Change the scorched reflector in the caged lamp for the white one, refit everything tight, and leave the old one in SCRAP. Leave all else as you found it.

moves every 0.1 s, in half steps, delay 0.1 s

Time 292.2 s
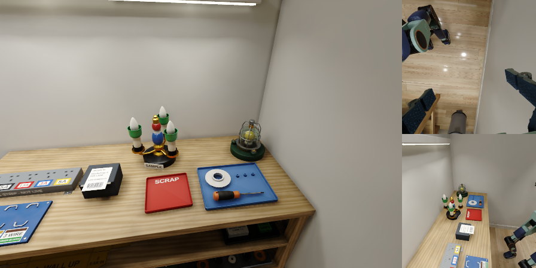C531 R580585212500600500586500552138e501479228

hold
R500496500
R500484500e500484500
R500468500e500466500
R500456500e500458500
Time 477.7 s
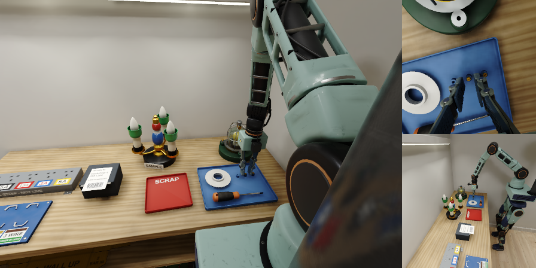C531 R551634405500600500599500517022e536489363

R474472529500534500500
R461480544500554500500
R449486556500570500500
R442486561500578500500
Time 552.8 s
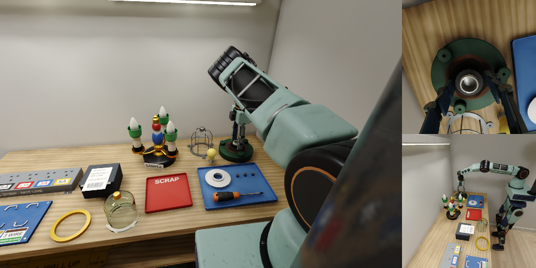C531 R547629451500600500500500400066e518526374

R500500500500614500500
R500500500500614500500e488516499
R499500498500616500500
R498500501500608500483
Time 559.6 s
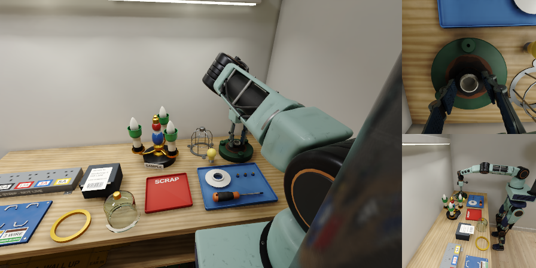C531 R547628451500600500408500460054e516529373

R500500500500492500500
R500500500500452500494e500500500
R500500500500408500500
R500500500500388500500
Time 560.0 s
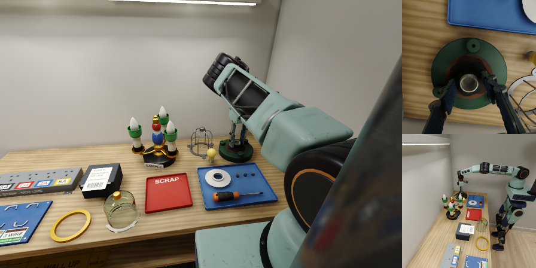C531 R547628451500600500421500439053e516529373

R500500500500384500500
R500500500500386500500e507492501
R500500500500386500500
R498500501499384498500
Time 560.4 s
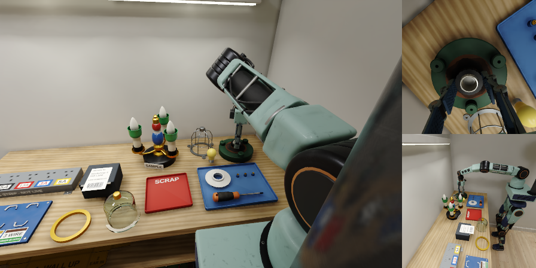C531 R547628451500600500496500400053e518526374

R498500501500386500500
R500500500500384500500
R500500500500384500500e511488500
R500500500500386500500
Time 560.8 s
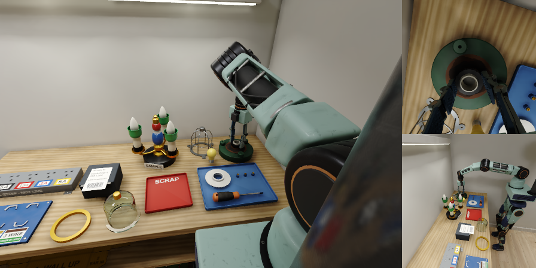C531 R547628451500600500581500441053e521523374

R498500501500386500500
R498500501500384500500e513488499
R498500501500384500500
R500500500500384500500
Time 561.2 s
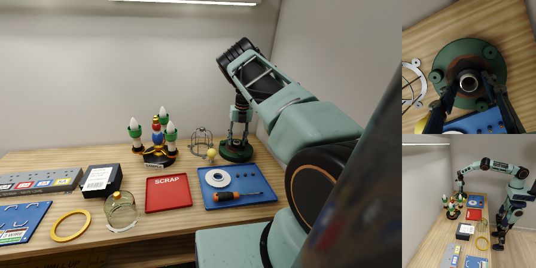C531 R546628451500600500599500513053e524521374

R499500498502384499500
R499500498502386499500e512486501
R499500498502386499500
R499500498502384499500
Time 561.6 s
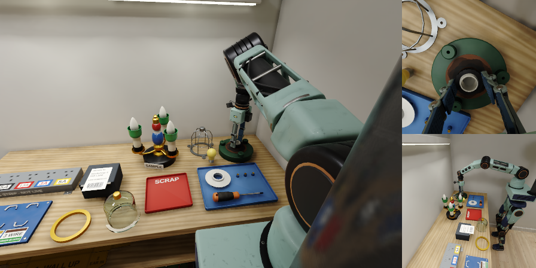C531 R546628451500600500545500589053e528518375

R499500498502384499500
R499500498502384499500e513488499
R499500498502386499500
R500500500502386499500
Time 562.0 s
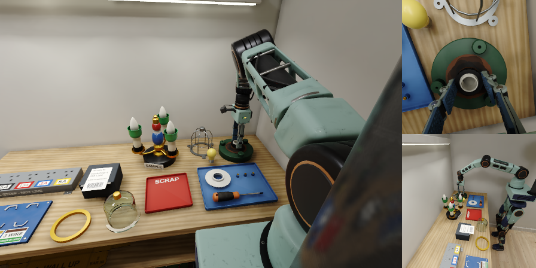C531 R546628451500600500460500592053e532516375

R500500500500392500500
R500500500500434500500
hold
R500500500500496500500
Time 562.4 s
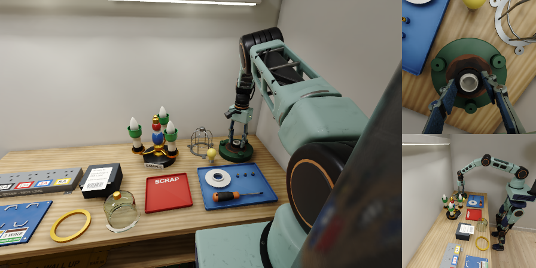C531 R546628451500600500420500560053e536514375

hold
hold
R500500500500502500512
hold
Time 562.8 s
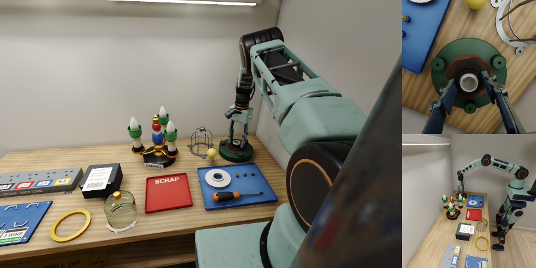C531 R546628451500600500420500560054e536514375

R500500500500500500500
hold
R500500500500508500500
R500500500500548500500
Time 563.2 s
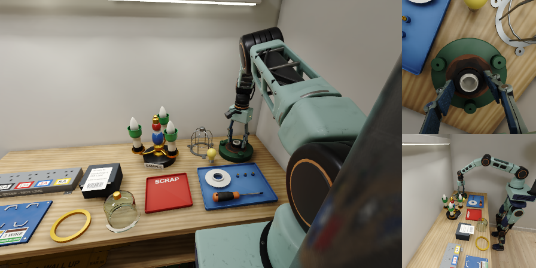C531 R546628451500600500421500562066e536514375

R498500501501592502500e478506499
R498500501500612500500
R500500500500614500500
R501500502500614500500
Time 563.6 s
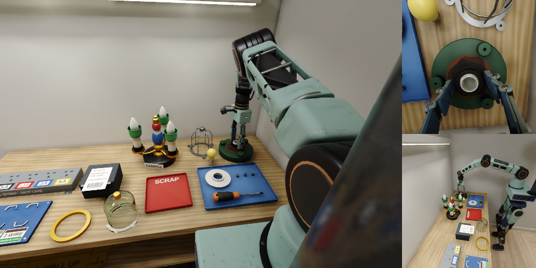C531 R546628451500600500486500599066e531516374

R503500501500616500500
R500500500500614500500e476514500
R500500500500614500500
R500502500501614502500
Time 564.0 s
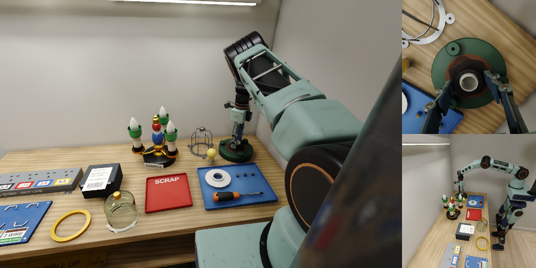C531 R546628451500600500559500581066e528518374

R503502501501614502500
R503500501500616500500e483516501
R500498500500614500500
R499500498500614500500
